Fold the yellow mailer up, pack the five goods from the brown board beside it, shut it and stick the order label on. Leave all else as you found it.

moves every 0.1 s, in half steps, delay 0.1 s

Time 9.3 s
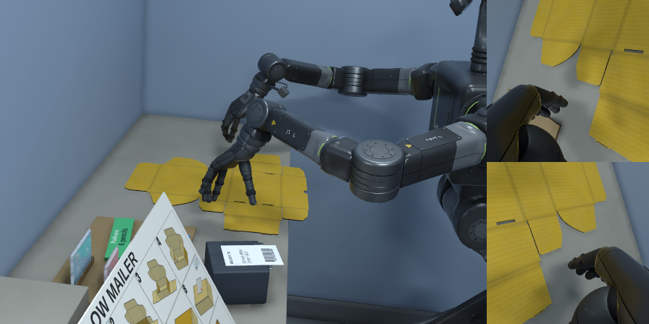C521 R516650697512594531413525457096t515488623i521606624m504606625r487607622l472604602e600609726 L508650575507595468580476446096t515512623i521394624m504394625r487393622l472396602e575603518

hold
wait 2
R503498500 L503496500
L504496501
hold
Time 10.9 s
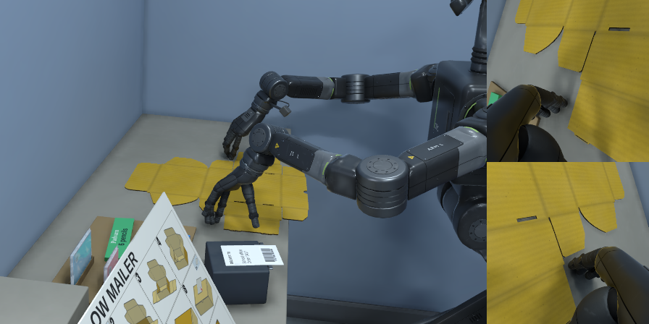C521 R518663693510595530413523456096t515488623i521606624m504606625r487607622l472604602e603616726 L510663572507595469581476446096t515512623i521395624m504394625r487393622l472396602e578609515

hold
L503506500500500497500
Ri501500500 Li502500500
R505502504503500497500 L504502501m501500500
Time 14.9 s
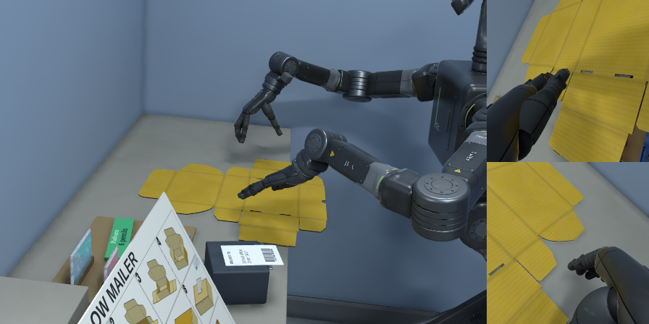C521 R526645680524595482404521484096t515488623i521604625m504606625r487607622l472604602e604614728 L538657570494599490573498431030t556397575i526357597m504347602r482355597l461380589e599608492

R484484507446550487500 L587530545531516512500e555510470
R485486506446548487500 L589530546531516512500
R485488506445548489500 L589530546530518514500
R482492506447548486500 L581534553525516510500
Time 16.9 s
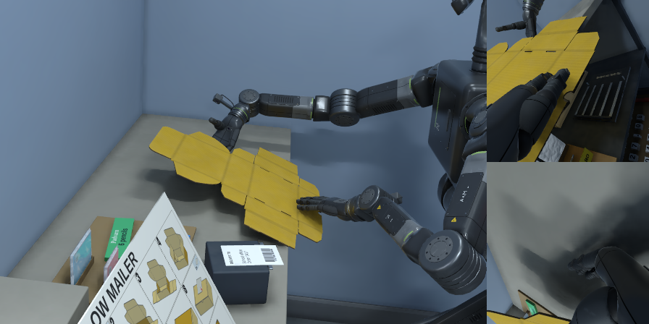C521 R486650674455485412480598494096t515488623i521604625m504606625r487607622l472604602e592626706 L573684607481595525556532424031t556396575i526356597m504346601r482353596l460378587e613640500

R495498439e501510493 Lr500502502l500499498
R498498452e501506496 Lr501504504
R500498474 Lr501505505l501502503
L501500498498500499500m500502502l500501501
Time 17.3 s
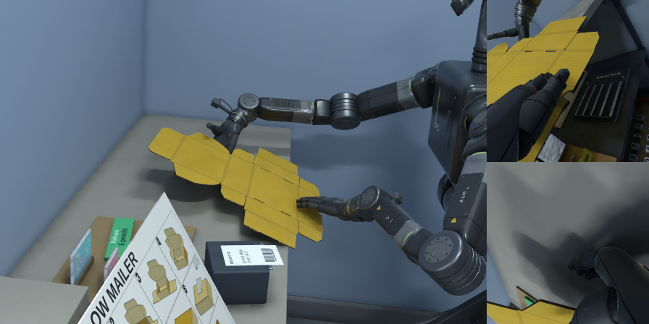C521 R486650663455485412480598494096t515488623i521604625m504606625r487607622l472604602e592629704 L573684607481595525556532424031t556396575i526356597m504346601r483354596l460377584e613640500

Lr500504505
R503498500
Lr500505505
Lr499504505
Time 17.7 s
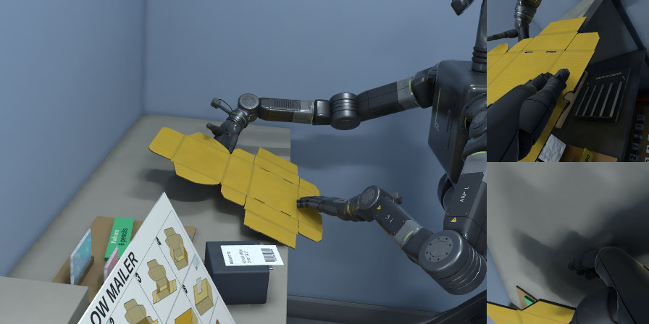C521 R486650663455485412480598494096t515488623i521604625m504606625r487607622l472604602e592629704 L573684607481595525556532424030t556396575i526356597m504347602r483355597l460378585e613640500

Lr499504505
Lr499504505
R502498501m501500500
Lm500499500r499503504
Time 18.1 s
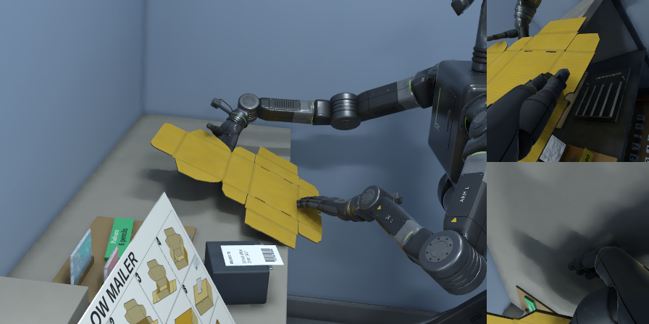C521 R486650663455485412480598494096t515488623i521604625m504606625r487607622l472604602e592629704 L573684607480595525556532424030t556396575i526356597m504347603r483355598l460378585e613640500

hold
Lr499503503
Lm500499499r499504504
Lm500498498r499504504
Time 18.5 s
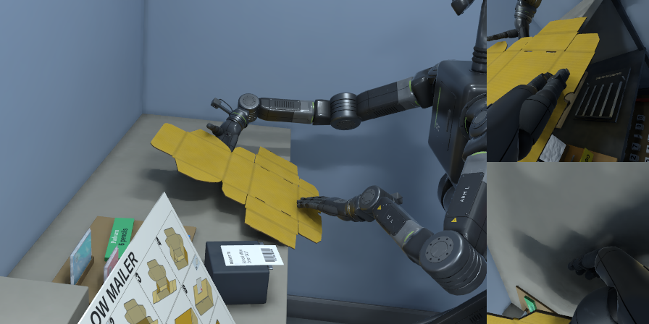C521 R486651663455485412480598494096t515488623i521604625m505606625r487607622l472604602e592629704 L573684607480595525556532424030t556396575i526356597m504346602r482355598l460378585e613640500

Lr499502502
Rm499500500 L501498498
L498478499r499502501e481484498
L490458500r499501500
L462452503r499500499
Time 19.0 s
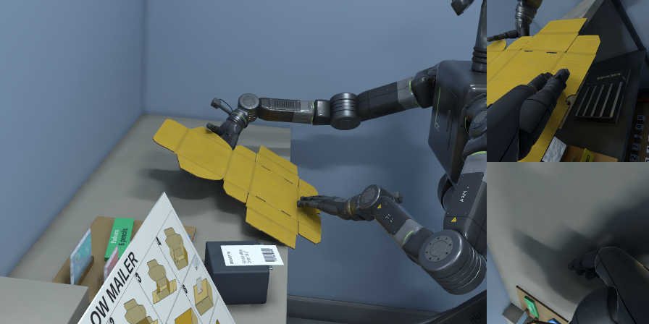C521 R486651663455485412480598494096t515488623i521604625m504606625r487607622l472604602e592629704 L573682607481595525556532424031t556396575i526357597m504346601r483358602l460378585e612639500

L434460506r499498496
L411474508r500496495
L413490509
Ri500502499m501501500 L434512506
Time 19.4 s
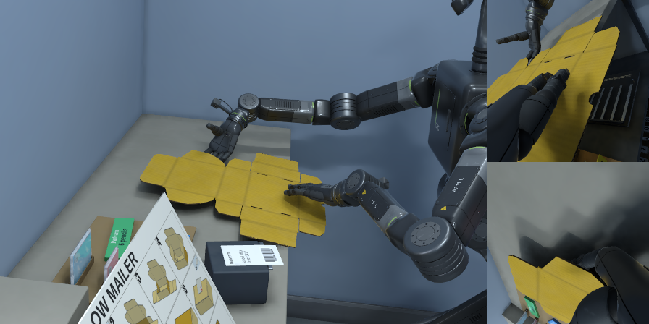C521 R485651663455485412480598494096t515488623i521604625m504606625r487607622l472604602e592629704 L561675608481595524557531423031t556396575i526357597m504346601r482360604l460378585e603633502

R506496499502498504500i501503499 L462532503r500496495
R514484496506490512500 L484544500
R523472493510482523500 L497544500
R529464490513476528500 L503530500r499498497
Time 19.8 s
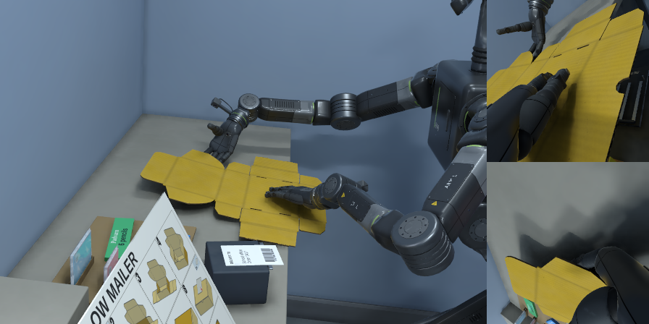C521 R486650662458485411477597495096t515488623i522606624m504607625r487607622l472604602e593629705 L551680609481595525556531423031t556396575i526357597m504346601r483357600l460378585e600634505

R532464490512474530500 L504520498m500501501r499499498
R532466490512474530500i499499500 Li501502502m500502502
R533470491512476530500i499498501m499499500 Lr499500499
R536474491512476530500 Li501503503r499501500
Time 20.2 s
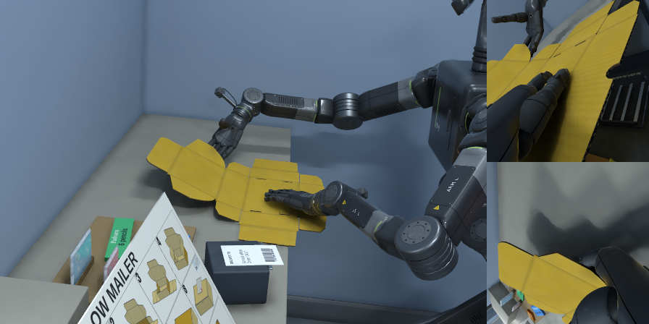C521 R493644661476487404458591498096t515488623i522608623m505608625r488608621l472605602e595630708 L551682610479594527556534424032t556396575i526355595m504344599r483354596l460378585e602636505

R538478492510474529500m499498500 Lm500503503r499500499
R539476493510474529500 Lm500503503r499501500
R539476493512474530500 Li501503503m500504503r499500498
R542482490512476530500i499498501 Li501503504m500503502r499500498
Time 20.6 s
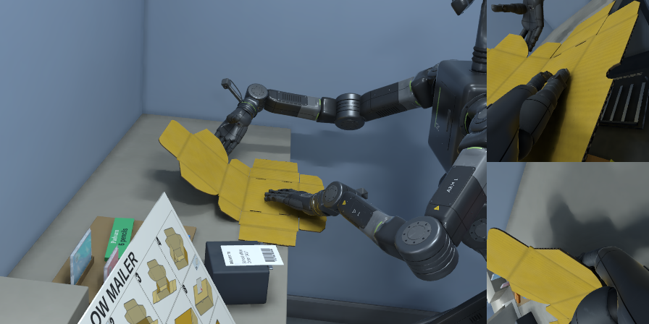C521 R501639659495492400441580496096t515488623i521607624m504608625r488607621l472605602e597630710 L551682610479594527556535424032t556396575i526355595m504345600r482354596l460378585e602636505

R543488488510476532500m499497501r500499500 Lm501504503r499499496
R544492490510476529500 Li501502503m501502501
R543494491510474529500i500498501 Li501504505m500503501r499498494
R546496491512474530500m500498500 Lm500503501r500501499
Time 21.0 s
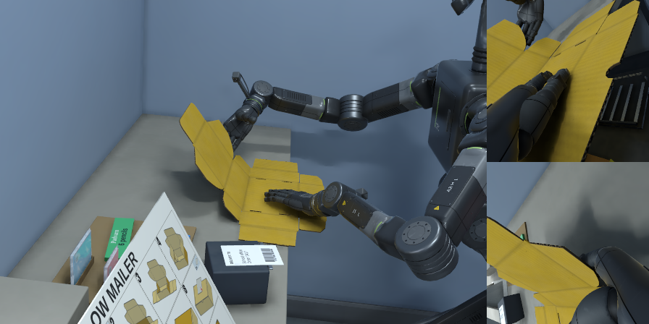C521 R509637658512501401426567491096t515488623i521606624m504606625r488607621l472605602e600632713 L551682610479594527556534424033t556396575i527355594m505344598r482353594l460378585e602636505

R547496489510476532500 Li501506507r500501502l500501501
R544500490510476532500 Lm500504504r501502505
R542506490510476529500 Li500507508m500504505r501502505
R538512492510476529500 Li500507508m500504506r501503505
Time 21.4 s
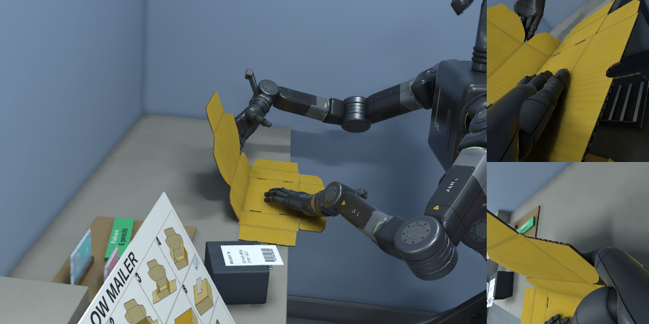C521 R519637656527513405415550483096t515488623i521605624m504607625r488607621l472605602e604634715 L551682610480594527556534424033t556396575i527354594m505344596r482353593l460378585e601636505

R536514493510476532500 Li500508509m500505506
R536516493510478532500i500499500e514506509 Ll500500501
R535516492510478532500 Li500508509m499505506r500503504
R531518494510478532500i500499500m500497501 Lm499505506l500499500
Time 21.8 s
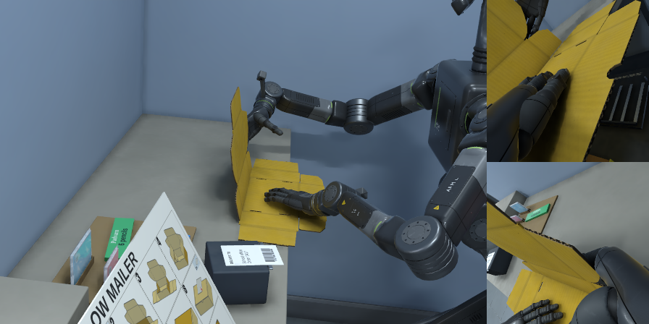C521 R526641655538527412410533472096t515488623i521606624m504607625r488607621l472605602e606635716 L551682610479594527556534424031t556396575i527355595m505345598r482354595l460378585e601636505

R527518496512476530500 Lm499505507r501503504
R523520498512478530500 Lr501503504
R520522498512478530500 Lm500505507l500500499
R520524498512478530500 Ll501500500
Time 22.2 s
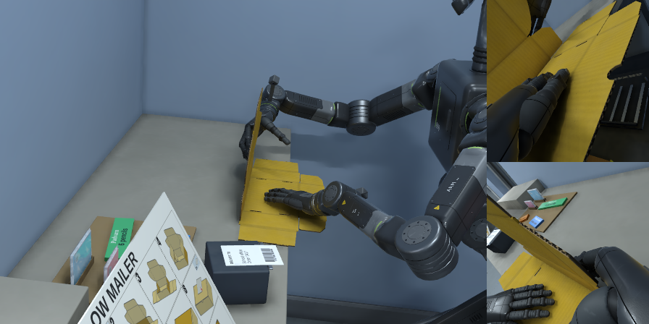C521 R531645654543543421410515460096t515488623i521606624m504606625r488607621l472605602e608637716 L551682610479594528556535424031t556396575i527356596m504346600r482354597l460377585e602636505

R518522499512476530500 Lm500506507r501504504l500500499
R516520500512476530500 Lm499506507r501504504
R512520502513478531500 Lm499506507
R510518503515476530500i500497501 Li499506506m499506507r501503503
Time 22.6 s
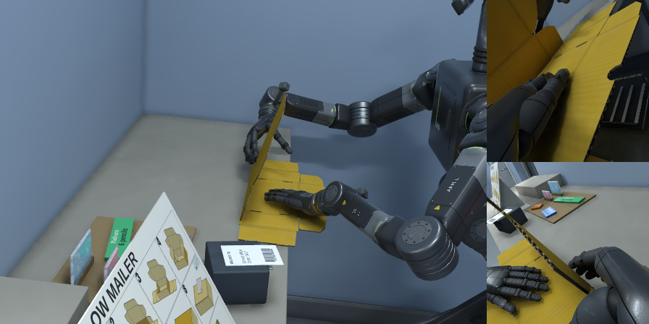C521 R535650655543558431416500446096t515488623i521606624m504606625r488607621l472605602e608638716 L551682610479594528556535425031t556396575i527356597m505346601r482355597l460377585e602636505

R509518505516476528500i500496501m500499500
R506516505516476528500i499494502
R507518503517476527500i499493502 Li500506506
R507516503517476527500i499491502m500501500
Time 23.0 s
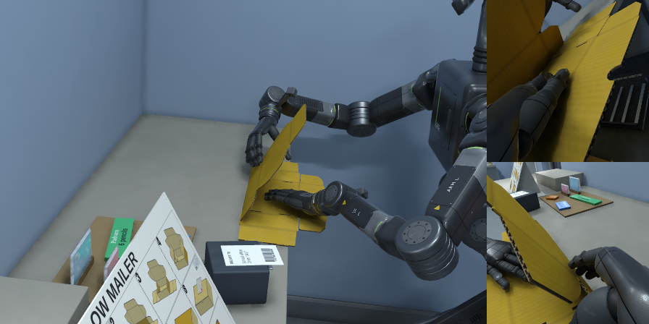C521 R536655656539574445426489433096t515488623i521606624m504605626r488607621l472605602e608637716 L551682610479594528555535424030t556396575i527357597m504346601r482355597l460377585e602636505

R507516503519476528500i499491502
R507514503519478528500i499491503
R507512503517480524500i499490503 Lm500507507
R505508504511486514500i500491502
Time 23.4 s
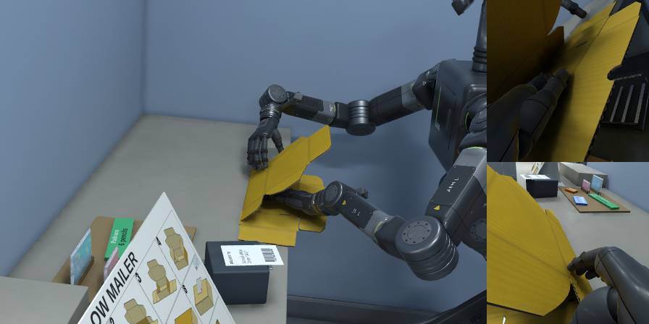C521 R537658657531586460441485421096t515488623i521602625m504606626r488607621l472605602e607636716 L551682610479594528555535424030t556396575i527357597m504346601r482355597l460377585e602636505

hold
Ri500491502 Lm500507508
R504506501501500498500i500490502
Lr501502503
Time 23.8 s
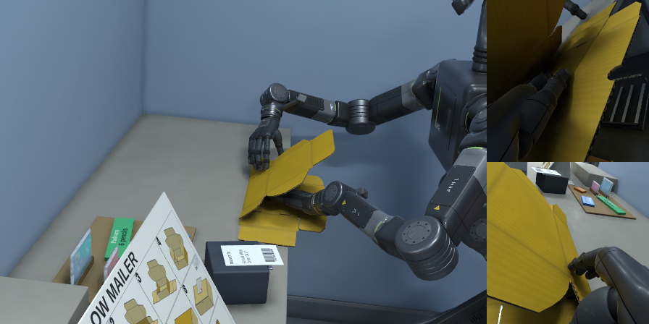C521 R537659658527590466447484417096t515488623i521603625m504606626r488607621l472605602e607636716 L551682610479594528555535424030t556396575i527357597m504346601r482355597l460377585e602636505

Ri500489503
Ri500488503 Lm500507507
R489498507501506493500 Lr501501501
R466490516497516485500
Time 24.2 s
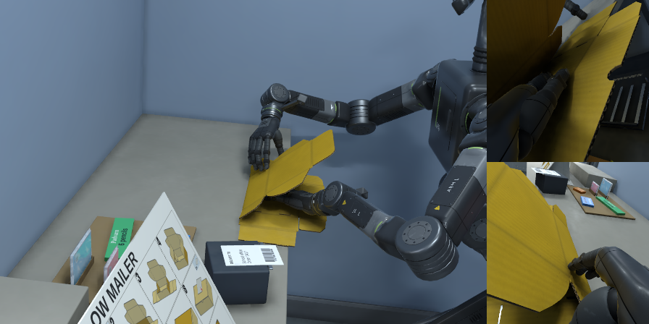C521 R537659658526590465447484417096t515488623i520603625m504606626r488607621l472605602e607636716 L551682610479594528555535425030t556396575i527357597m504346601r482355598l460377585e602636505

R453490529495526481500i500490502 Lm500508508
R453498539495530481500 Lr501502502
R456510552497528485500i500499500 L505490491
R451520563499524486500 L505452484r501503502
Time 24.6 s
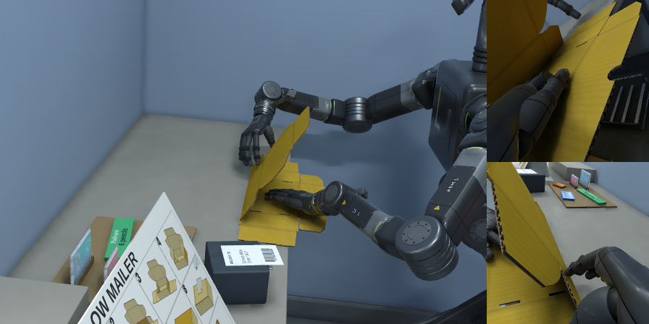C521 R530658663530586458433488427096t515488623i521593627m504606626r488607621l472605602e604634715 L551682610479594528555535425030t556396575i527357597m504346601r483355597l460377585e602636505

R460518553498518490500i500504499 L490422484488510493500r500501501
R481508526i500511498 L469408490482528491500i500498498m499500500r499499499
Ri500512497 L450416495476540491500i500495495m500494495r499498498
R503496500502500501500 L440428501475542490500i500495495m500493494e423406535
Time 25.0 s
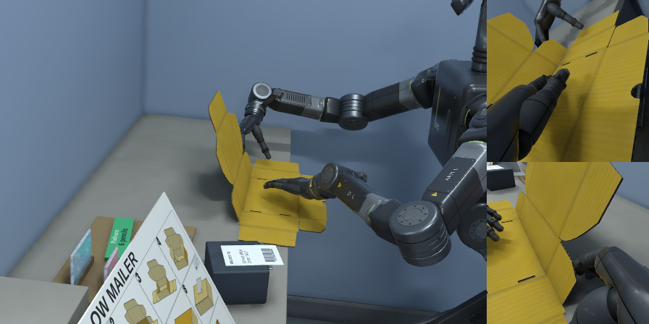C521 R522661673531582453424492436096t515488623i521597626m504606626r488607621l472605602e601631714 L548670607485596522551527418024t556396575i527362602m504354609r483357599l460377585e594624503

R503498500 L438438504475544490500m500496495r500499499e433438551
L431436506473550489500i500499498m500498497e431450573
L432436507473552489500i500499499m500498497
L455452508483536492500m500497497
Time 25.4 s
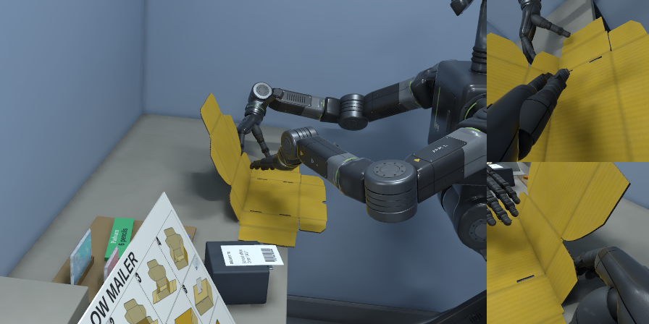C521 R522661673531583453424492436096t515488623i521605624m504606626r488607621l472605602e601632714 L536657607496600507524508403029t556396575i527357598m504349605r482355597l460377585e580608512

L485478503
hold
Lm500498498
L503498497500500500500m500500499
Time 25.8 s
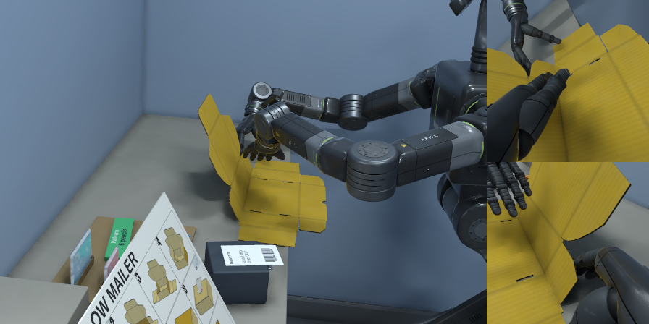C521 R522661673531583453424492436096t515488623i521605624m504606626r488607621l472605602e601632714 L530651608500600500508500400030t556396575i527356597m504346602r482355597l460377585e574604521

L501500498m500501501
hold
Lt503502500i500502502
Lt518519511i498510510m500503502r500502502l500500501
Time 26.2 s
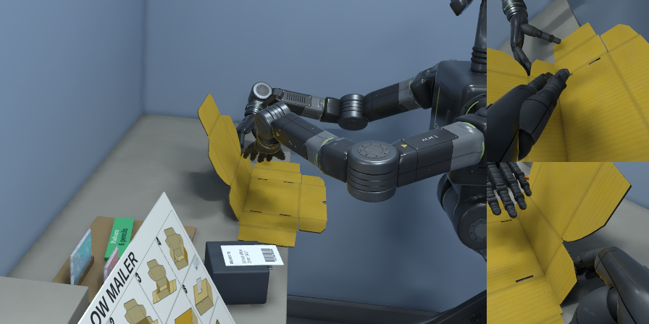C521 R522661673531583453424492436096t515488623i521605624m504606626r488607621l472605602e601632714 L530651608500600500508500400029t556396575i527356597m504348605r482355597l460377585e574605521

Lt521547529i496520518m500519513r502511511l502502503
Lt501576544i495528521m500535518r504525519l506509510
Lt458591540i496527518m500538515r504531520l509515515
Lt445574524i498517510m500524507r503521512l510517515
